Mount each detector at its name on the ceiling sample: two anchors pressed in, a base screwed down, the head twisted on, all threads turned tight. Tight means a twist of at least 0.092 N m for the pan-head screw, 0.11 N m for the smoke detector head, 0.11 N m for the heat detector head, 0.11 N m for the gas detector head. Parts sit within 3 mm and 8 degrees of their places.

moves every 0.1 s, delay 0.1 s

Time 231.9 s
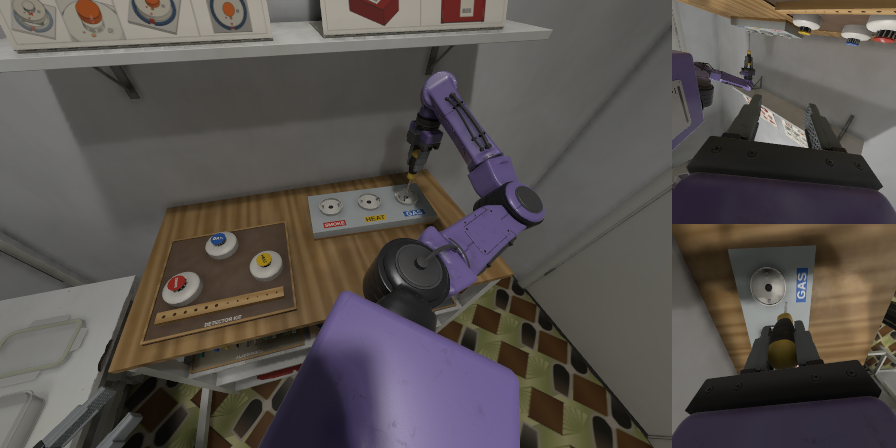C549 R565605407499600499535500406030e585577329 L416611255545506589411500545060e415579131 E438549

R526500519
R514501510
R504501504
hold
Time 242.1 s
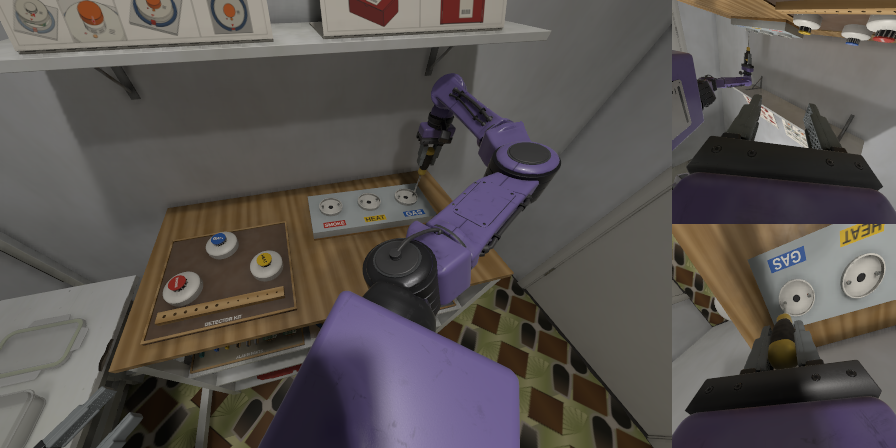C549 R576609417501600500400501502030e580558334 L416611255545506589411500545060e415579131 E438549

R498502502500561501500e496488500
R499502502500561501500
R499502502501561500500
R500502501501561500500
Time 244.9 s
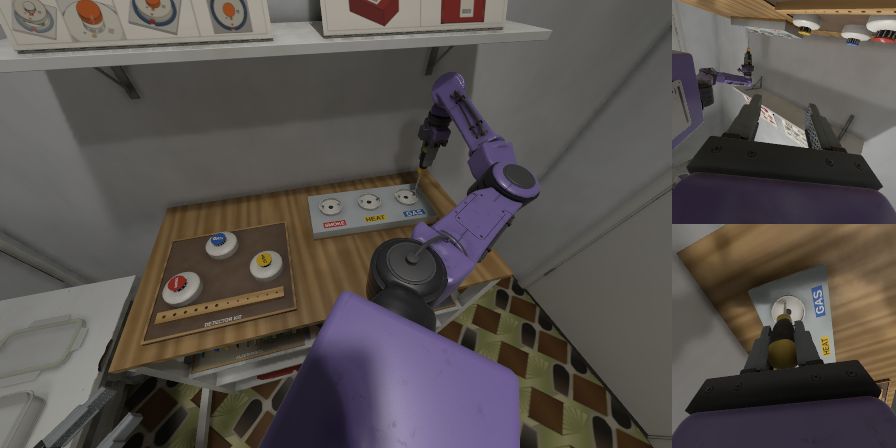C549 R575608418501600500517500401030e580570335 L416611255545506589411501545060e415579131 E438549

R499500499499429500500e496517503
R499501498500429500500
R499500499499430500500
R499500499499430501500
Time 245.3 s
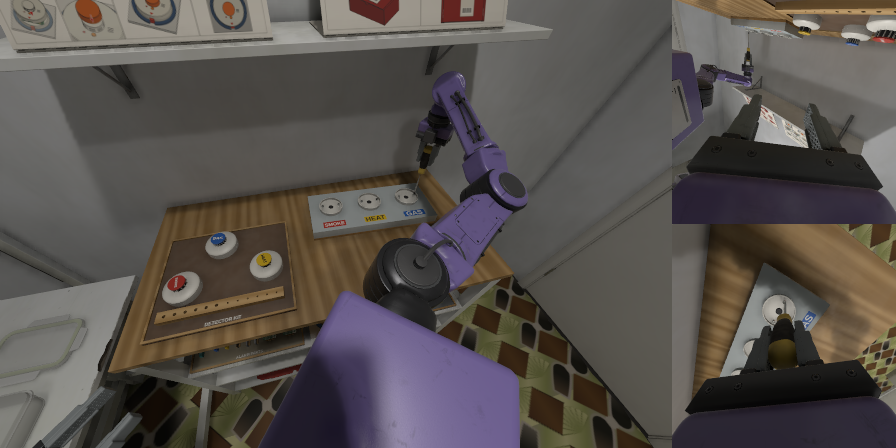C549 R575608417500600501584500445030e579575336 L416611255545506589411501545060e415579131 E438549

R500501499499434500500
R500503499500452500500
R500504499500478500500
R501505500500513500500
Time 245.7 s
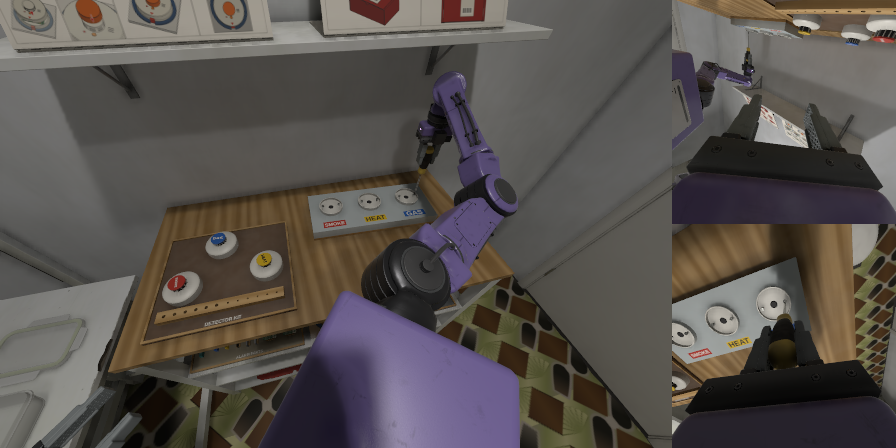C549 R575608417500600500599500511030e578579338 L416611255545506589411500545060e415579131 E438549

R501505501499542500500e501496499
R501505502499561501500
R501505502499565500500
R501505501499548500500
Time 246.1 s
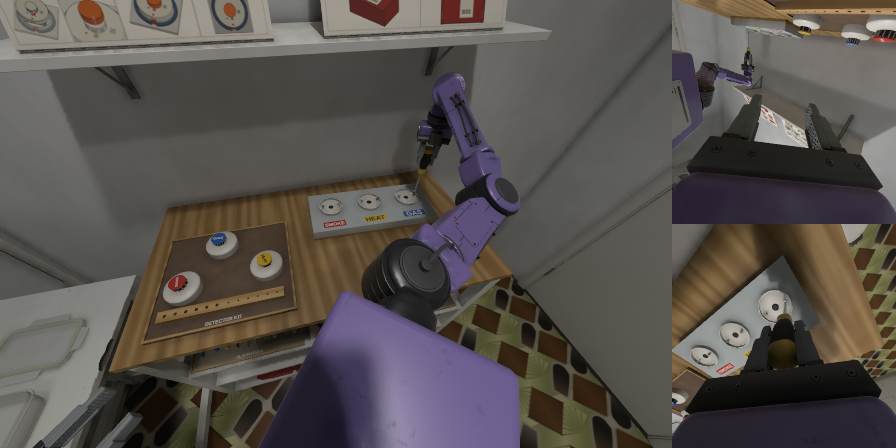C549 R575608418500600500595500469030e578578338 L416611255545506589411500545060e415579131 E438549

R501505501499527500500
hold
hold
hold
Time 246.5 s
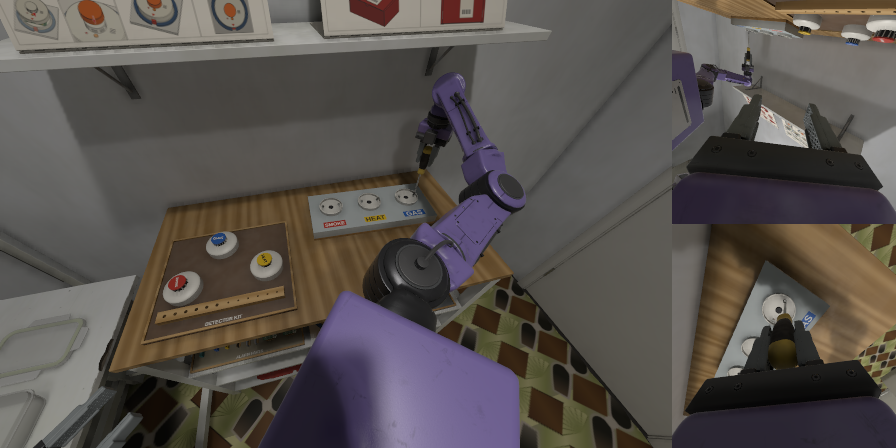C549 R575608418500600500580500440030e579576337 L416611255545506589411500545060e415579131 E438549

hold
R501497500
R499490500
R485489498
R467491494
R450495490
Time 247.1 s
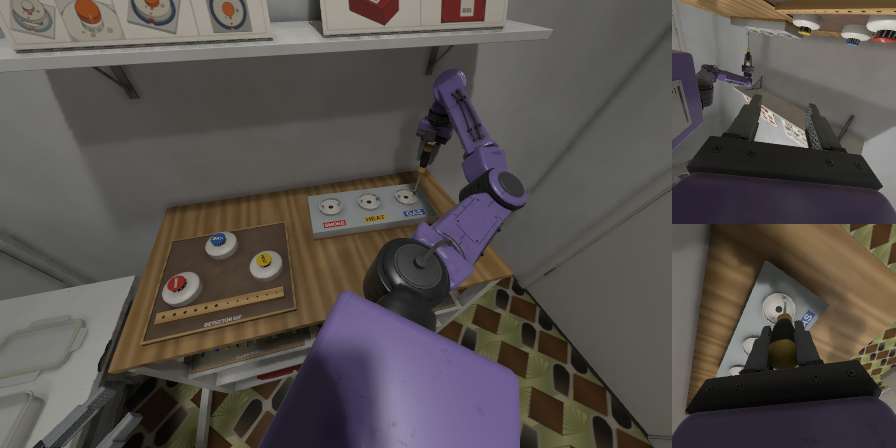C549 R574607417500600499580500440030e579575336 L416611255545506589411500545060e414579130 E438549

R443498488
R445499490
R454500492500503501500
R470500495500515501500
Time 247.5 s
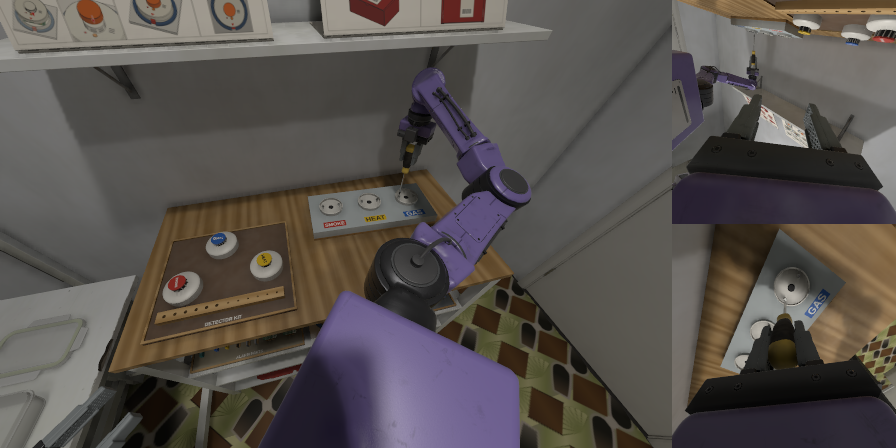C549 R557605414501600500580499440030e580573336 L416611255545506589411500545060e415579131 E438549

R485500497500529501500
R496499499500539500500
R500501499500541500500
R501508500500529500500
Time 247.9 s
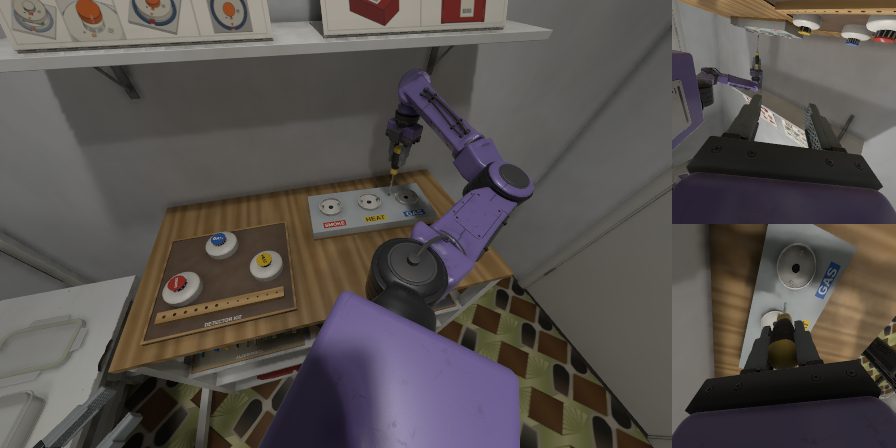C549 R550606413500600500562500421030e579570337 L416611255545506589411500545060e415579131 E438549

R500515500500516500500
R500518500
R500516500
R501511500
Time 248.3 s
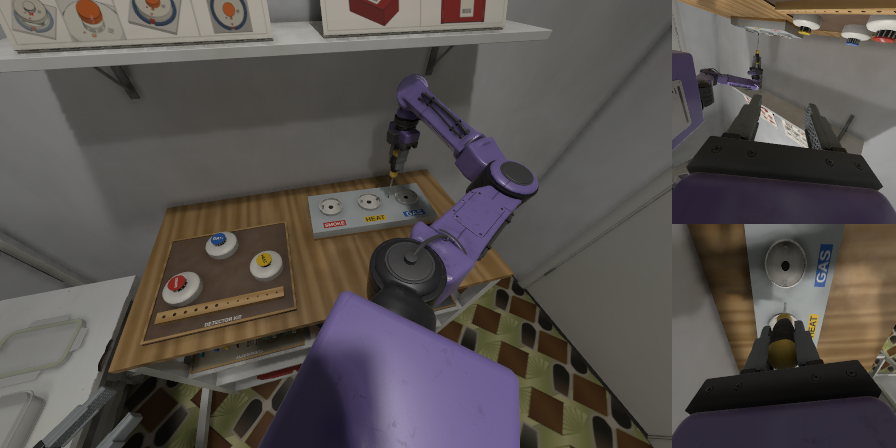C549 R550609413500600500539500408030e580569336 L416611255545506589411501545060e415579131 E438549

R500506500
hold
R500503500
hold
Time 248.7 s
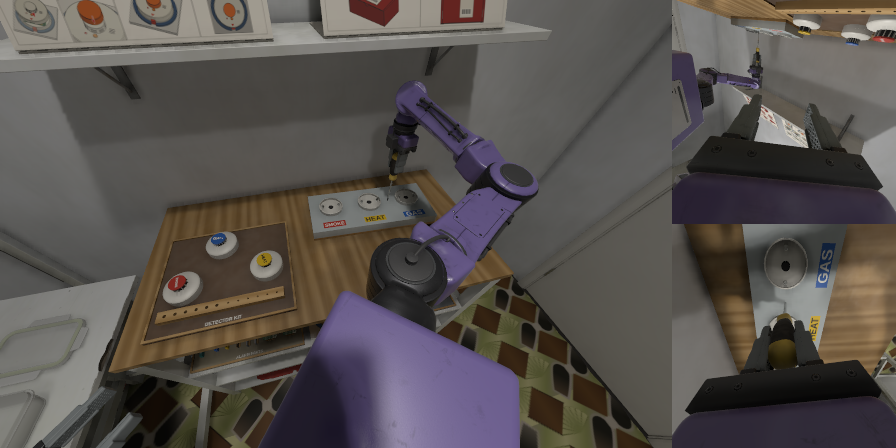C549 R550612413500600501539501408030e580570336 L416611255545506589411500545060e415579131 E438549

hold
hold
R501490500e499501501
R501479500
